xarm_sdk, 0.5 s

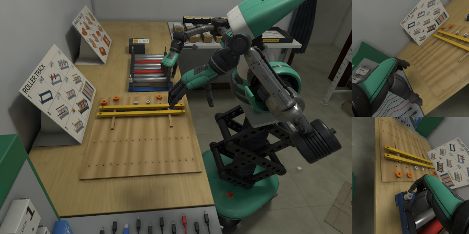R 423 -220 74, 1 0 -100, 61 79 1, 15, tips 16 26 124, 16 69 125, 6 44 72, -10 41 63, -21 39 57. L 419 344 302, 0 0 -100, -99 17 0, 96, tips 15 12 123, 21 -106 124, 4 -106 125, -13 -107 122, -28 -104 102. Base. Camera 550 924 710, -11 -78 -62, -99 11 4
right.set_servo_cartesian([423.2, -219.7, 74.0, 179.7, 0.5, 142.6])
right.set_gripper_position(136)
right.move_thumb(15.5, 25.8, 124.3)
right.move_index(15.7, 68.8, 125.4)
right.move_middle(6.0, 43.6, 72.4)
right.move_ring(-9.8, 40.6, 62.5)
right.move_little(-21.2, 38.8, 57.1)
left.set_servo_cartesian([418.8, 344.2, 301.9, 179.9, 0.3, -99.5])
left.set_gripper_position(850)
left.move_thumb(15.1, 12.0, 123.1)
left.move_index(21.1, -105.7, 124.2)
left.move_middle(4.0, -106.2, 125.3)
left.move_ring(-12.5, -106.9, 121.5)
left.move_little(-28.1, -104.4, 102.2)
base.move(0.0, 0.0, 0.0)

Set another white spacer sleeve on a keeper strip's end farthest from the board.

right.set_servo_cartesian([423.5, -219.7, 90.8, 179.7, 0.5, 142.7])
right.set_gripper_position(139)
right.move_thumb(15.7, 25.6, 124.4)
right.move_index(15.6, 68.7, 125.4)
right.move_middle(6.1, 43.5, 74.1)
right.move_ring(-9.8, 40.3, 65.7)
right.move_little(-20.7, 38.9, 59.1)
left.set_servo_cartesian([418.7, 344.2, 301.9, 179.9, 0.2, -99.5])
base.move(0.0, -0.1, 0.0)
